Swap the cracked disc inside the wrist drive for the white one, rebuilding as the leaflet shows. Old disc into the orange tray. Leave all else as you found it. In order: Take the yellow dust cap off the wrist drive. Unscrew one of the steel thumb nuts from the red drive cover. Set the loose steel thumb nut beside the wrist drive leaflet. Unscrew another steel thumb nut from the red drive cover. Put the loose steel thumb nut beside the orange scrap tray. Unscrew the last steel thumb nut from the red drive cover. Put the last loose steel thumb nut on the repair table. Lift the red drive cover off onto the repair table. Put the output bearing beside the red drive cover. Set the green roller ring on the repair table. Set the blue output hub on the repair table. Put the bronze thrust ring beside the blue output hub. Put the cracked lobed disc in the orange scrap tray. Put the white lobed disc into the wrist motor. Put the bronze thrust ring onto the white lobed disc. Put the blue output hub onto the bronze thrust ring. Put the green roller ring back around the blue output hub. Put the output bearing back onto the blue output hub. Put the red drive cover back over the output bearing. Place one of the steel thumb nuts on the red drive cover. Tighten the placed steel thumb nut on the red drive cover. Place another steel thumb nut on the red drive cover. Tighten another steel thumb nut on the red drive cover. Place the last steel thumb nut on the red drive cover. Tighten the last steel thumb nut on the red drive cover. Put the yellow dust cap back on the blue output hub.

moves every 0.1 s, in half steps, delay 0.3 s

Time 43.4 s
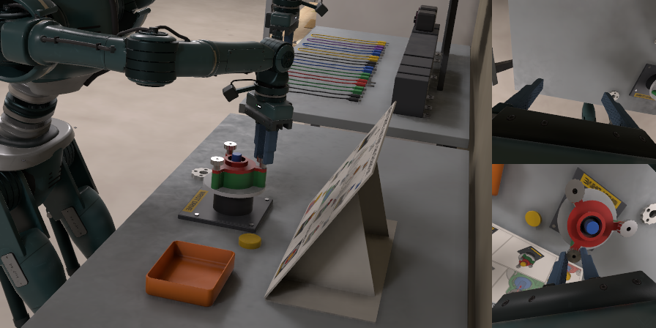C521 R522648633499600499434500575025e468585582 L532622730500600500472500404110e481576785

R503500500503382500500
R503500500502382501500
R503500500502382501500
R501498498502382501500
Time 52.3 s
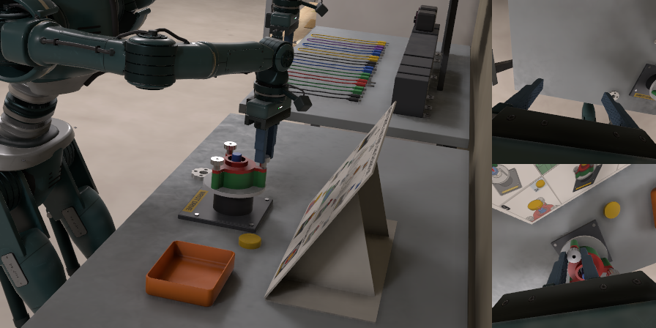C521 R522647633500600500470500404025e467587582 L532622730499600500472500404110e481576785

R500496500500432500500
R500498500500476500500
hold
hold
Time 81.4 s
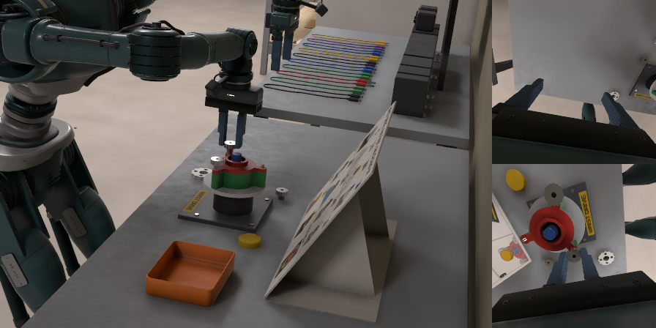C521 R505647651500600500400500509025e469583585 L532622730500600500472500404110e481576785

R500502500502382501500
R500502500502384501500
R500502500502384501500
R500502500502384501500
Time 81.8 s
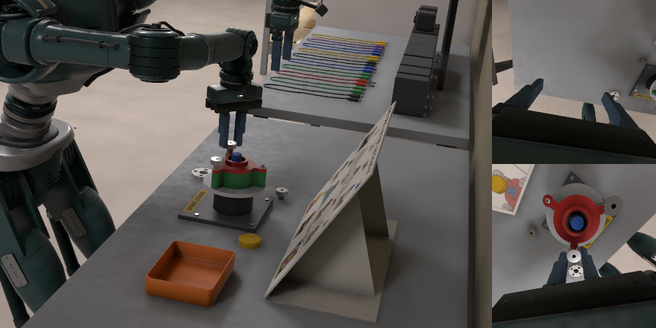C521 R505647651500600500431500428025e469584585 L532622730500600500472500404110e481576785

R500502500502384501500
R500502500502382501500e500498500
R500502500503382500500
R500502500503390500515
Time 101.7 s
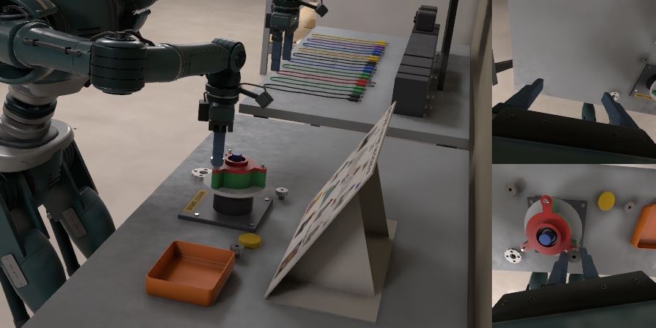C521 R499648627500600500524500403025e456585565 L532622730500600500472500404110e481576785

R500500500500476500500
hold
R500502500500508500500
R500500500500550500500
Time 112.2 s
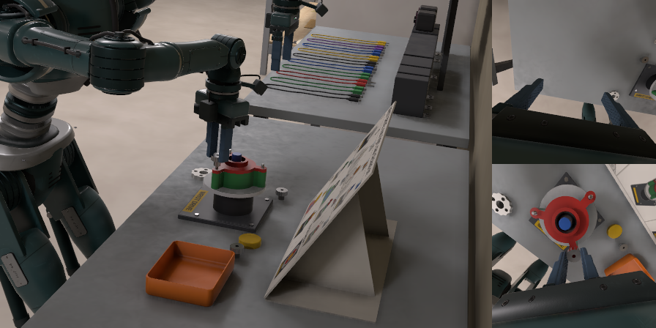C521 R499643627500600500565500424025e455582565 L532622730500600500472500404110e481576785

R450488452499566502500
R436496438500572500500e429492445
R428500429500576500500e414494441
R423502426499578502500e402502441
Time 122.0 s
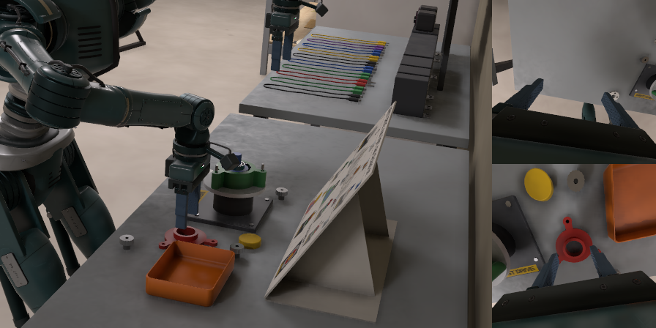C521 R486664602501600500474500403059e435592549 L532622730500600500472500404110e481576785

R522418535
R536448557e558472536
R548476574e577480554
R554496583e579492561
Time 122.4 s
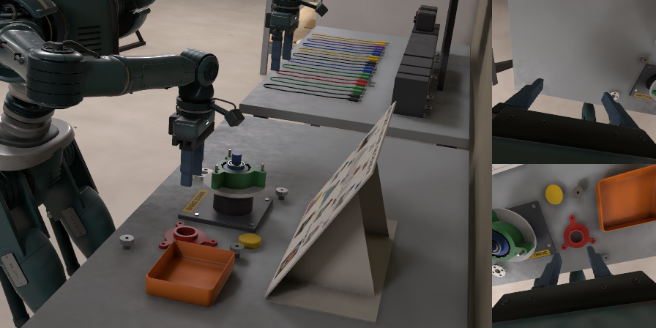C521 R488644605501600500474500403048e437585550 L532622730500600500472500404110e481576785

R554504583e574500565
R551506580500500500500e567504567
R549508576e559502569
R539506562
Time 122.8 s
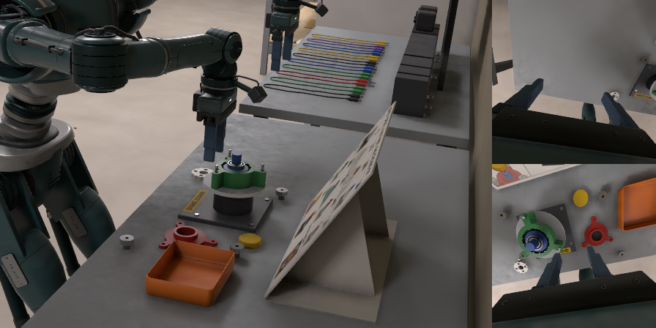C521 R501642625500600500474500404048e453582563 L532622730500600500472500404110e481576785

R527504541
R513502519
hold
R500500500
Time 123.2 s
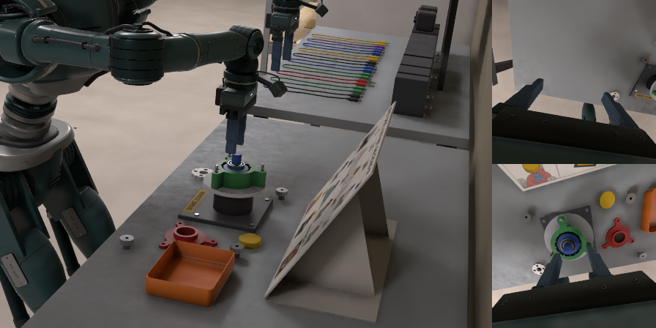C521 R508643636500600500474499404048e464583576 L532622730500600500472500404110e481576785

hold
R500502500
R500514500
R500528500
R500536500
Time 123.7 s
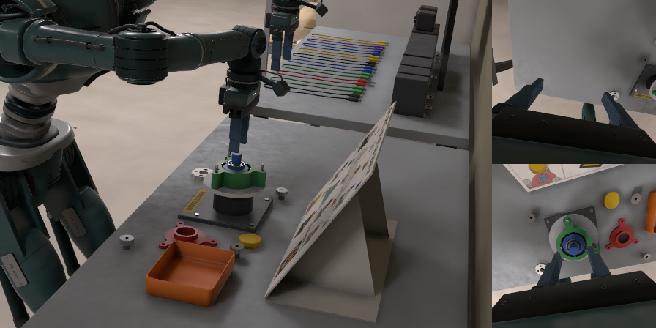C521 R509643637500600500474500404048e464583576 L532622730500600500472500404110e481576785

R500536500
R500530500
R500522500
hold
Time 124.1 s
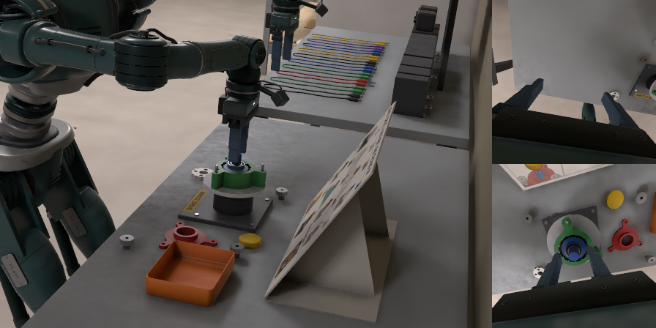C521 R508650637500600500474500403048e464586576 L532622730500600500472500404110e481576785

R500504500
R500500500
R500500500500500500479
hold
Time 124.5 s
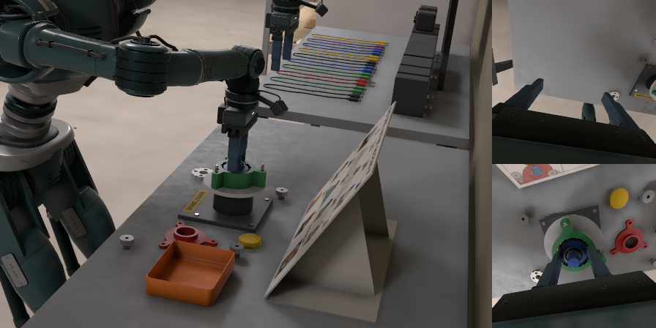C521 R508653637500600500474500403048e464588576 L532622730500600500472500404110e481576785

hold
hold
hold
hold
hold
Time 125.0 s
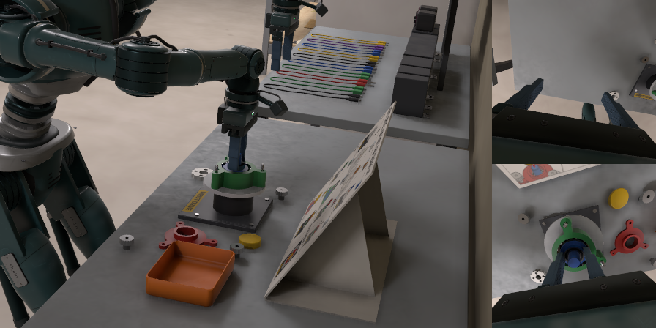C521 R508653637500600500474500403035e464588576 L532622730500600500472500404110e481576785

R500500500500500500490
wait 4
R500482500
R500464500
R497452500
R494450498
R481456492
R464466485
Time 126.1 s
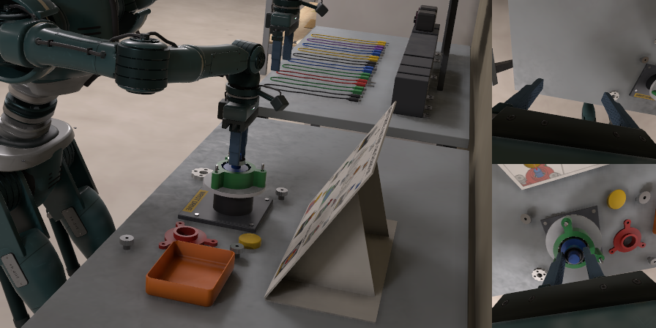C521 R508648637500600500474500404035e464585576 L532622730500600500472500404110e481576785

R440480474
R419494465
R410500461
R407502461
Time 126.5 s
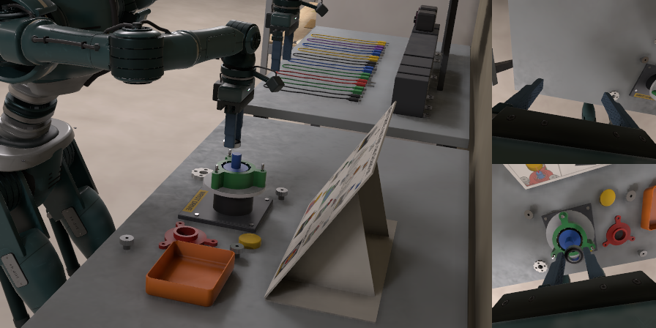C521 R503639635501600500474500404035e460581570 L532622730500600500472500404110e481576785

R407506461e441496448
R410516461
R423542467
R441568476
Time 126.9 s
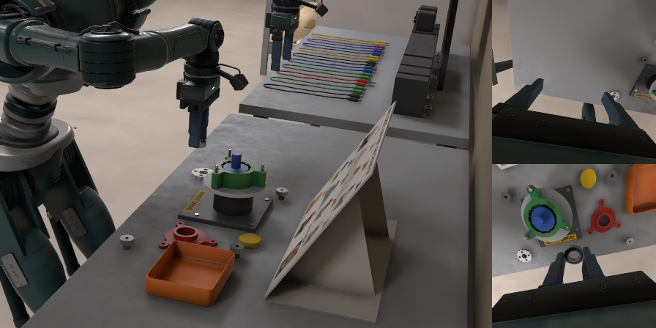C521 R483639626501600500474500403035e447581557 L532622730500600500472500404110e481576785

R470586486
R489596495
R497600500
R500594500
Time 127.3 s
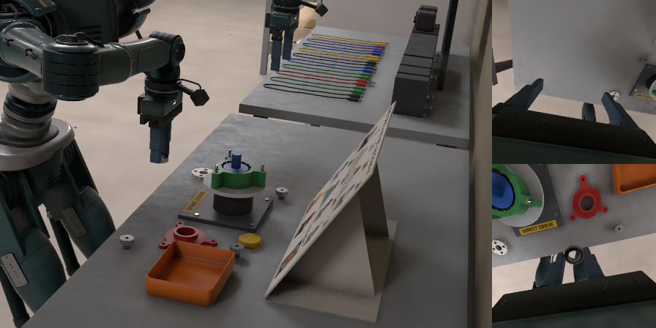C521 R468650620500600500474500403035e438588551 L532622730500600500472500404110e481576785

R500576500e505534506
R500556500e505522506
R500536500
R500522500
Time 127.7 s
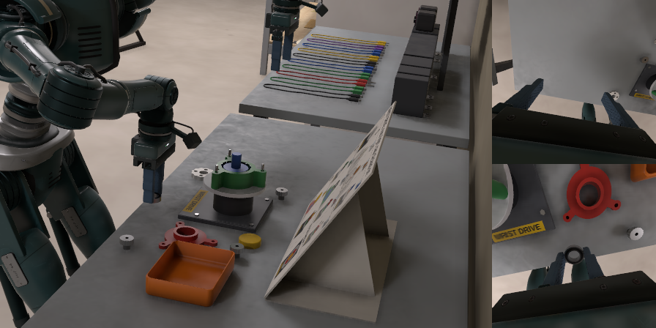C521 R467671620500600500474500403035e440598552 L532622730500600500472500404110e481576785

R500510500
R500504500500500500515
R500502500500500500513
hold
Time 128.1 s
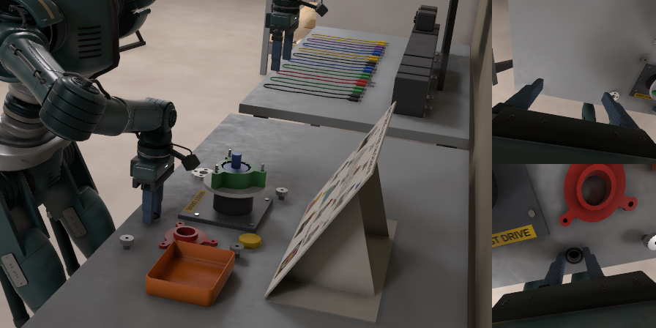C521 R467678620500600500474500403035e440600553 L532622730500600500472500404110e481576785

hold
hold
R501500498
hold
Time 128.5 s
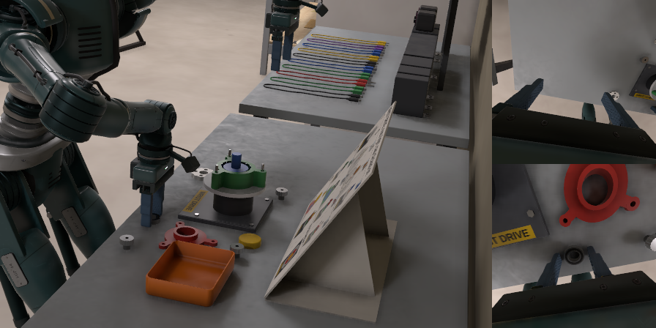C521 R467679620500600500474500403050e440601553 L532622730500600500472500404110e481576785

hold
hold
hold
hold
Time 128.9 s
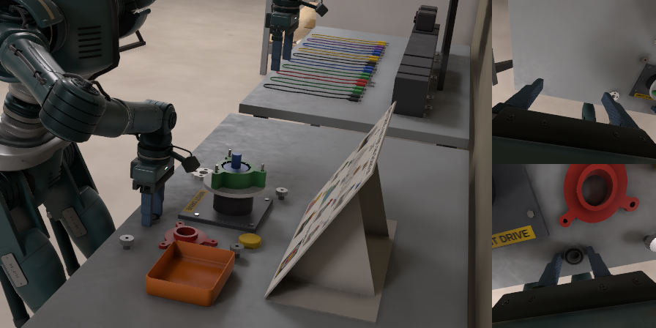C521 R468679620500600500474500403048e440601553 L532622730500600500472500404110e481576785

R500480500
R500458500
R500432500
R499414502
R499402502
R503400502499500502540
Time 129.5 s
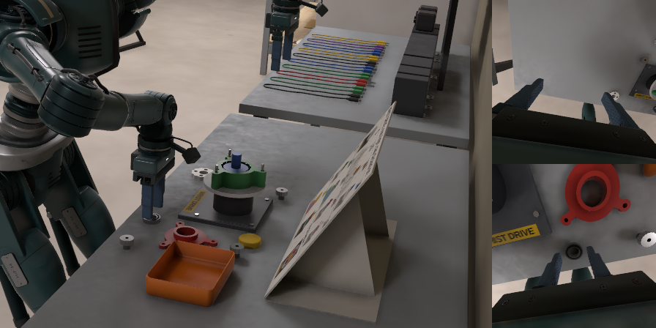C521 R468667620500600500474500403048e439596552 L532622730500600500472500404110e481576785

R521404508499500502540e511446505
R542416517500500500540e526448519
R565446529500500500535
R585478539
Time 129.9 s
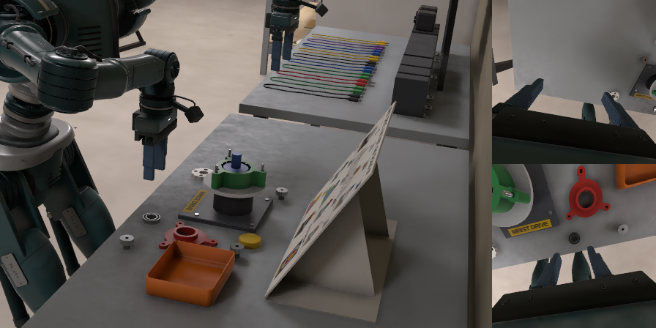C521 R469648620500600500474500403058e439585552 L532622730500600500472500404110e481576785

R596498541
R597506539
R593508539
R588508538
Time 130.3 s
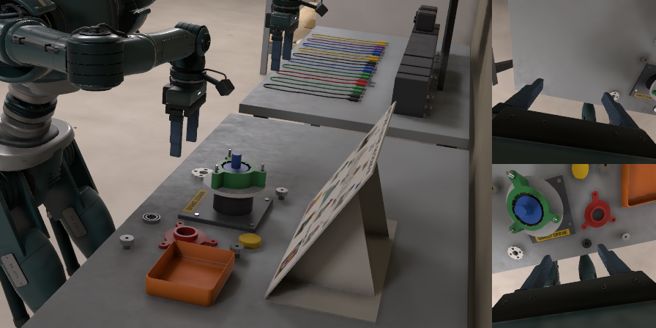C521 R487641628500600500474500404093e452581561 L532622730500600500472500404110e481576785

R571506531501500498500
R551504521
R527502510
R510502503
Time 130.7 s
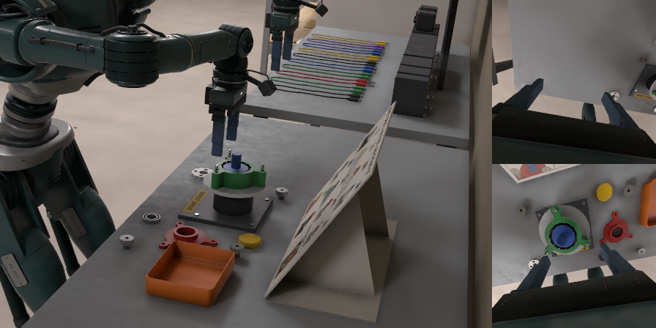C521 R505643636499600500474500403093e462583574 L532622730500600500472500404110e481576785

hold
hold
R500520500
R500542500
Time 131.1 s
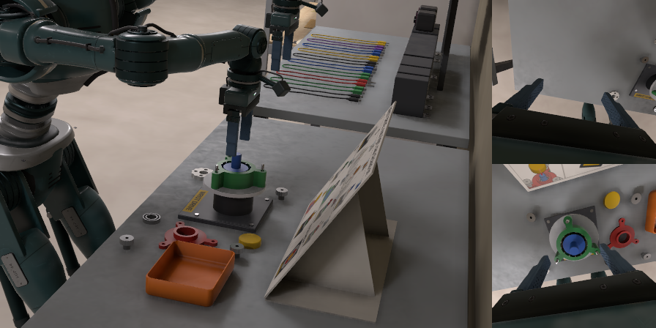C521 R509643637500600500474500404093e464583576 L532622730500600500472500404110e481576785

R498550499
R498548499
R500542500
R502532501
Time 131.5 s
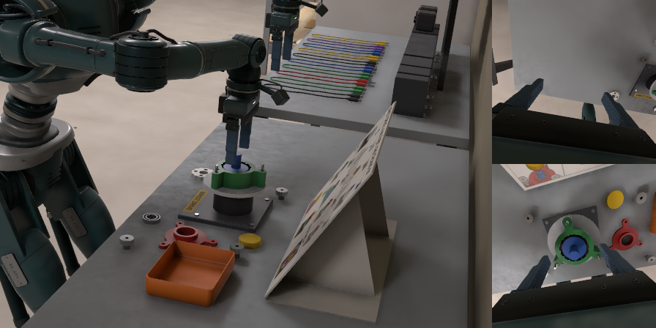C521 R509650637500600500474500403093e464587576 L532622730500600500472500404110e481576785

R500518500
hold
hold
R500500500500500500479
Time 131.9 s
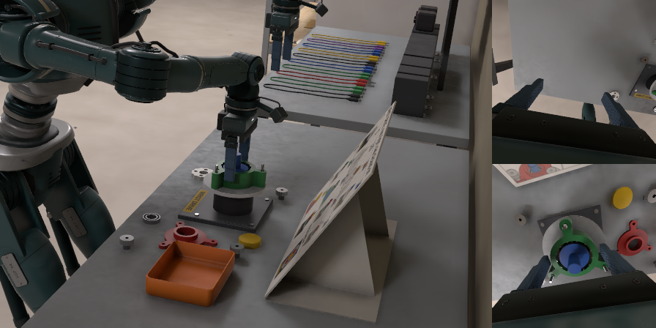C521 R509657637500600500474500403093e465591577 L532622730500600500472500404110e481576785

hold
hold
hold
hold
hold
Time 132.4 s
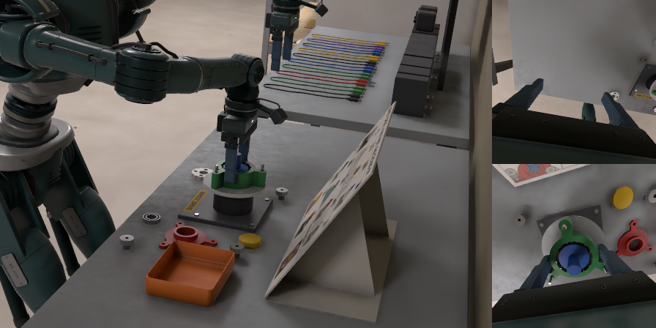C521 R509657637500600500474500403082e465591577 L532622730500600500472500404110e481576785

R500480500
R500460500
R500444500
R499440502e497462498
R500438500
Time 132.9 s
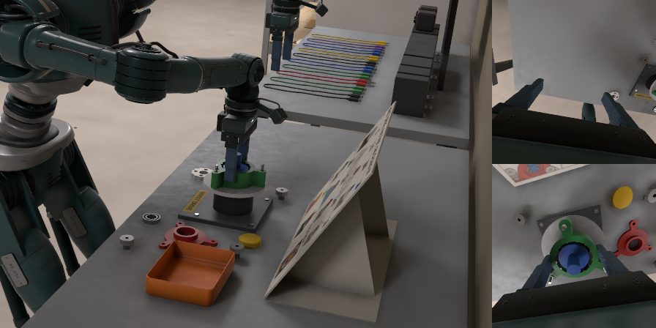C521 R509654637500600500474500403081e464589576 L532622730499600500472500404110e481576785

R502440504
R506448519
R513460541
R523478568
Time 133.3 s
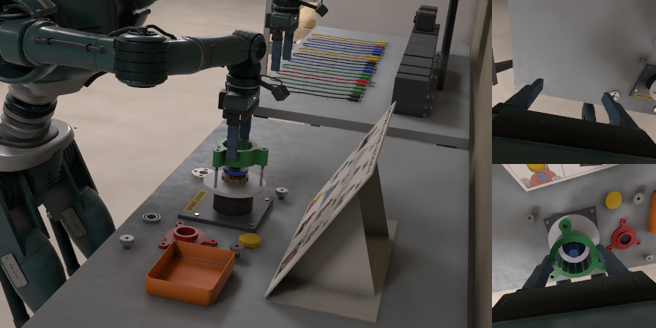C521 R509642637500600500474500404081e464582576 L532622730500600500472500404110e481576785

R531492591
R535500603
R535504603
R532524596
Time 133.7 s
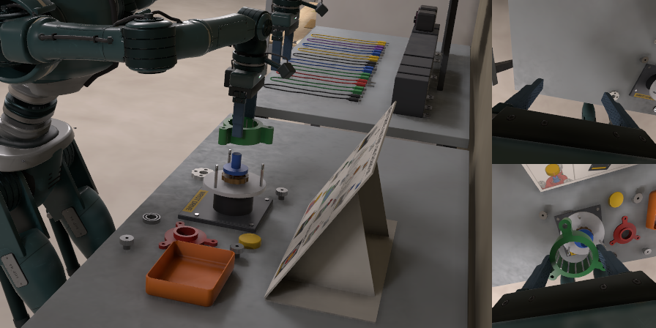C521 R512635648500600500474500404081e470579589 L532622730500600500472500404110e481576785

R527550583
R519578550
R511600523
R504608505
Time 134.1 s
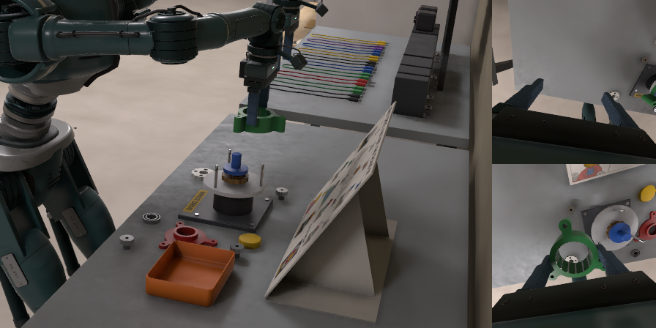C521 R519639670500600500474500403081e476583611 L532622730500600500472500404110e481576785

R500604500
R500588500
R500568500
R501544498
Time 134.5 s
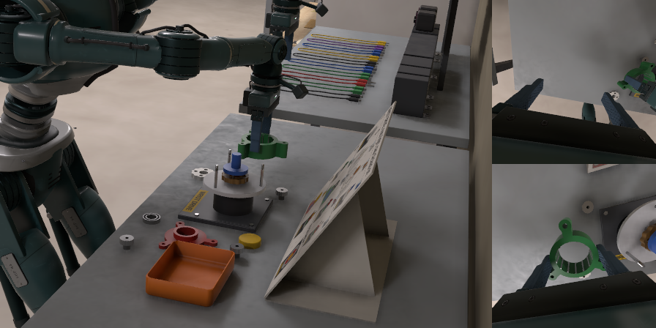C521 R521660675500600500474500403081e476595616 L532622730500600500472500404110e481576785

R500524497
R498510499
R500504500500500500514
R500502500500500500511
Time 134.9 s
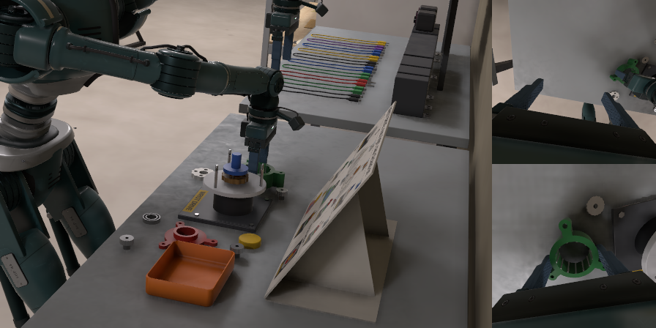C521 R521674675500600500474500403081e475601618 L532622730500600500472500404110e481576785

hold
hold
hold
hold
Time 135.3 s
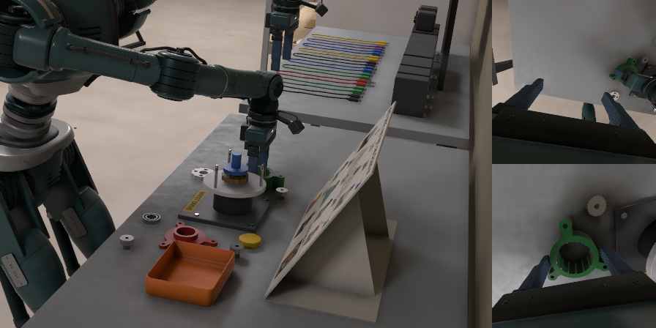C521 R521675675500600500474500403092e475602618 L532622730500600500472500404110e481576785

R500480500
R500456500
R500428500
R500408500
R498396496
